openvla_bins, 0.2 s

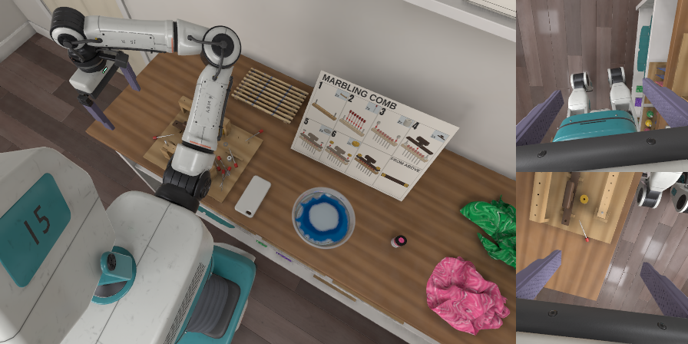R -376 -185 844, 0 39 92, -37 86 -36, 128. L -469 101 695, 0 39 92, 37 -86 36, 128. Base. Camera 993, 0 -39 -92

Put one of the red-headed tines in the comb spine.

128 128 128 128 128 128 255 128 128 128 128 128 128 255 129 128 124
